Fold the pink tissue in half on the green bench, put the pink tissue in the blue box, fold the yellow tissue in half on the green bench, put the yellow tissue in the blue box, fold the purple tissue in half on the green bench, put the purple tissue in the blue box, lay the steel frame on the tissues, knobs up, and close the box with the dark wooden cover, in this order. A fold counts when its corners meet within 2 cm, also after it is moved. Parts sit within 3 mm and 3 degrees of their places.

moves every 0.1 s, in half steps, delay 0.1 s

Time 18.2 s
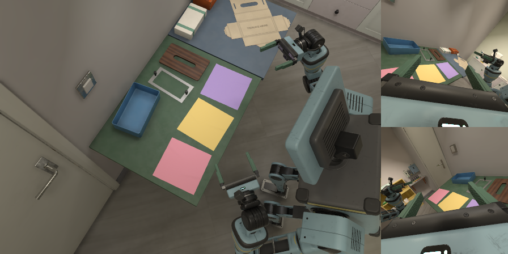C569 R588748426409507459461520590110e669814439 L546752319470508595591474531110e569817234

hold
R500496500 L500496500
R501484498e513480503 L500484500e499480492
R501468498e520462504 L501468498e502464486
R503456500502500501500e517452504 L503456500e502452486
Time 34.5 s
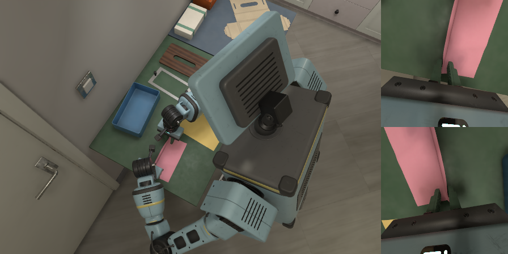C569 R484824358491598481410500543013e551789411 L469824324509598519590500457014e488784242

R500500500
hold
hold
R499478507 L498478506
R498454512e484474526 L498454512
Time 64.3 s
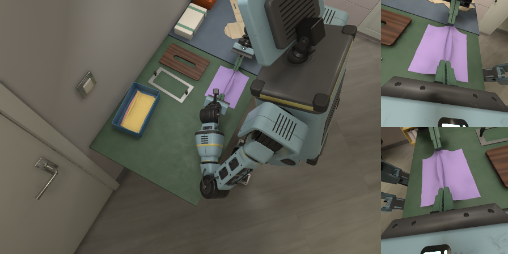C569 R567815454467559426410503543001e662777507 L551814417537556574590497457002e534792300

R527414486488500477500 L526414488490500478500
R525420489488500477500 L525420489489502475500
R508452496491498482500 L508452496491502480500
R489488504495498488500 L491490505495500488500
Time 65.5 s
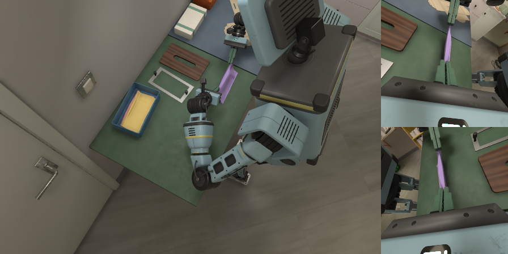C569 R558806458478557421412524541001e647780510 L541806422548554569588477458002e526791309

R455546523510500519500 L455546520509500520500
R462544520510502519500 L463546516509498520500
R472540515510502519500 L470540514509498518500
R478536510507500516519 L475536511507500516518
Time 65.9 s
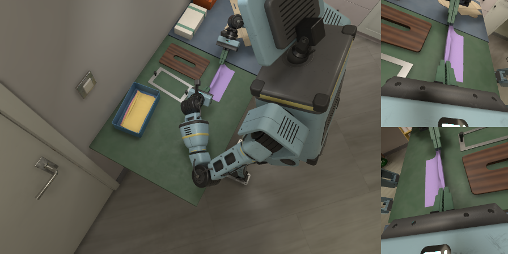C569 R548816463470558425410509543001e642784506 L532816426540556573590491457002e527792312

R486522507505500509500 L485522506504500511500
L496508502
hold
R500500500502500501506 L503500500500500500506
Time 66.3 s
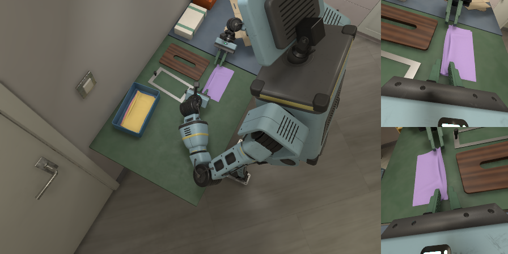C569 R545821464466559427410500543020e641786504 L528821428536556575590500457020e528793312

R500500500507500498500 L502500501495500503500
R498500499512502495500 L500500503488500505500
R498498499519500490500 L500498503480500509500
R500500497526500485500 L500500503471500513500
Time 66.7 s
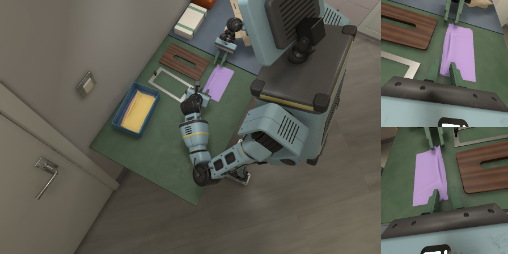C569 R545821464466563430410500543026e641786505 L529821428535560572590500457026e527793314

R498500499531500484500 L500498503469500516500
R498500499531500484500 L499498502467500517500
R498498499530500486500 L500498503466500516500
R498498499530500486500 L500498503466500516500
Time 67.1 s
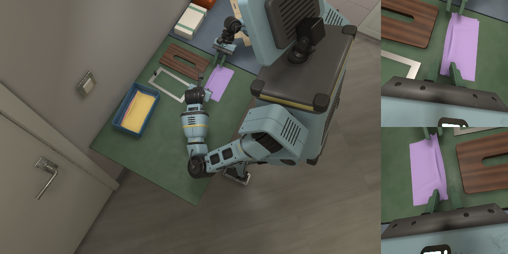C569 R544821464474579445410500543026e635783508 L529821429527577557590500457026e521790321

R498498499531500484500 L500498503467500514500
R500496500531500484500 L500498500467498514500
R499496502530500486500 L500496500469500516500
R499496502529500487500 L499496502470500514500
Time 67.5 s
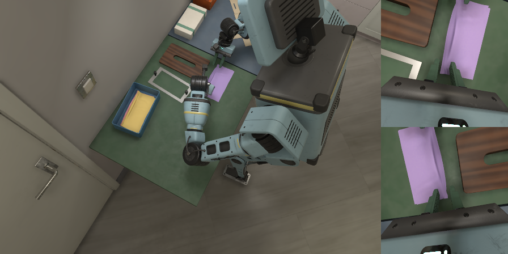C569 R544820464483592464410500543026e625782508 L529820429518592536590500457026e516787334

R500498500522500490500 L499496502477500512500
R500498500516500493500 L500498500485500508500
L501498498492500504500
hold
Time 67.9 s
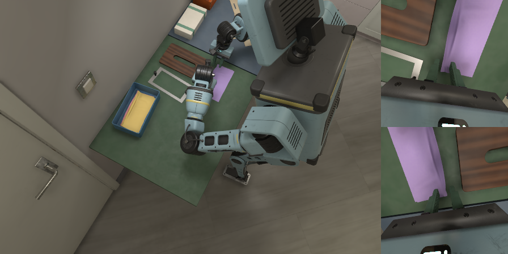C569 R544820464490598480410500543026e618782507 L528820429509598520590500457026e514783344

hold
hold
R500508500 L499510502
R500518500 L497520500
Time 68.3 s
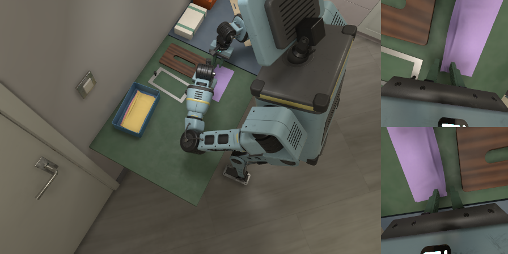C569 R544820464491598481410500543026e617782507 L528820429509598519590500457026e514783345

R500522500 L500522500
R500520500500502500500 L500518500
R501512498 L500512500
R501504498500500500487 L500504500501502498487
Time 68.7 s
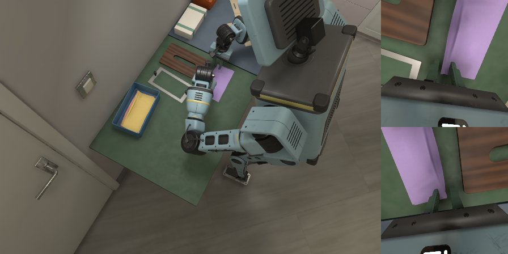C569 R544824464491598481410500544026e618783507 L528824429509598518590500457026e514784344

L500500500
R500500500500500500475 L500500500500500500478
hold
hold
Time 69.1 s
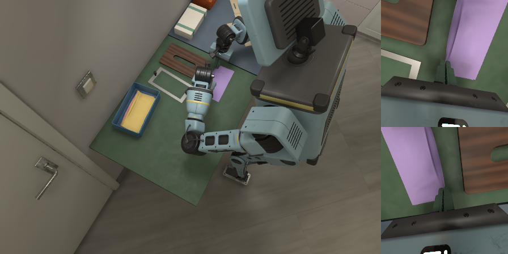C569 R544824464491598481410500544001e618783507 L528824429510598519590500456002e515784343

hold
hold
R496478502 L496478502
R492454504 L493454502
R487434503 L489432504
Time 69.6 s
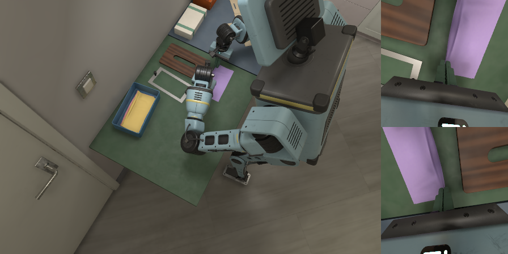C569 R543821464491598481410500544001e618782507 L528821429509598519590500456002e514784344

R485424503 L486424504500500500500
R478420505500498500500e459464515 L478420505
R467424509502498501500e454444524 L471424507500498503500e463446513
R446434515503496505500e446440520 L453434513502496507500e463442510
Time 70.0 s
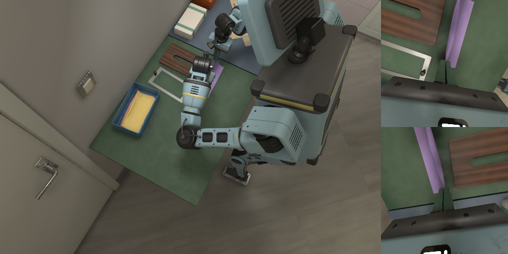C569 R539805465490598481410499543001e611777509 L524805430509598519590500457002e509777347

R428442521504494508500e442452507 L435442516504494508500
R415458523502492510500 L425458518505492509500
R410468524504492511500 L421468520505490512500
R425480521505492509500 L433478517505492509500
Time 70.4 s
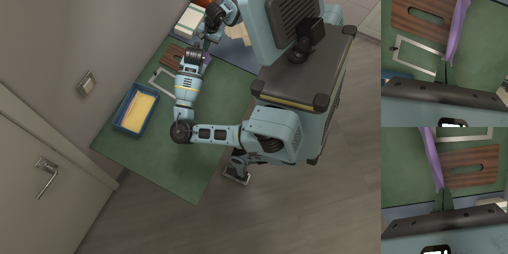C569 R524794469485598483408493539001e599766511 L510794434501598522592507461002e503767349

R446484515504494508500 L453484513505494507500
R472492508 L475492505
hold
hold
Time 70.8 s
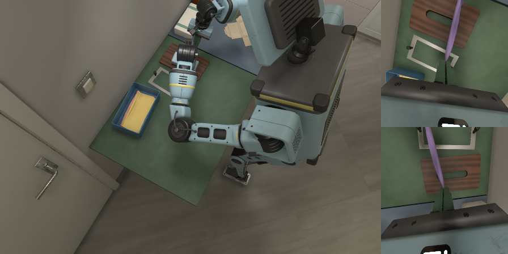C569 R514791472482597485407488535001e591763509 L501791436497597524593512465002e501763350

L502500501499500502500
hold
hold
hold
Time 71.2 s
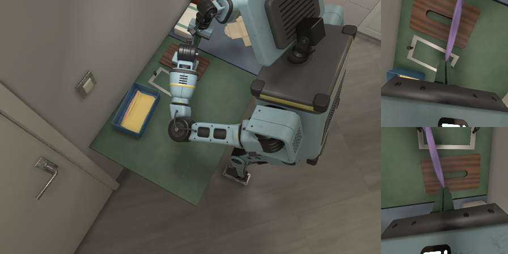C569 R514791472482597485407488535001e591763509 L501791436496597523593512465002e501763350

hold
hold
B500501500
B500504500
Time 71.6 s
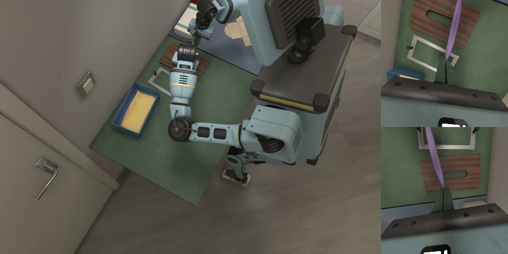C569 R514791472482597485407488535001e592763509 L501791436496597523593512465002e501763350

B500508500
B500513500
B500517500
R498500499 B500521500
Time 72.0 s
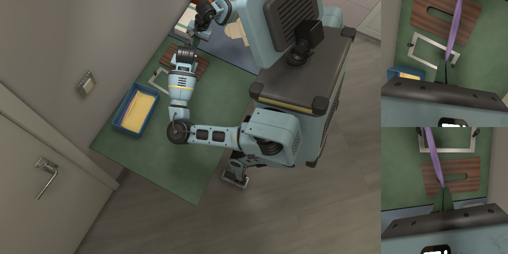C569 R512791468482597485407488536001e590763506 L500791433496597523593512465002e500763348

B500524500
B500527500
B500530500
B500533500
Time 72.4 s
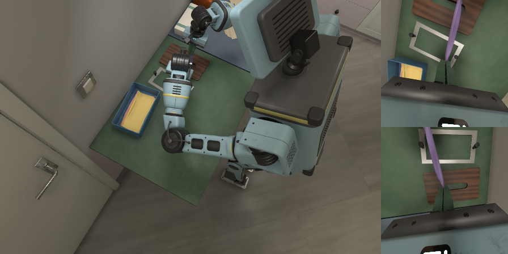C569 R507791459482597485407488536001e586763497 L495791423496597523593512465002e495763339

B500535501
B500536501
B500537500
B500538500
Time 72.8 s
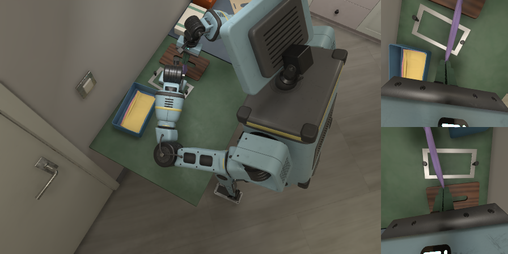C569 R500791445482597485407488535001e578763484 L487791409496597523593512465002e488763326

B500539500
B500539500
B500538500
B500537500
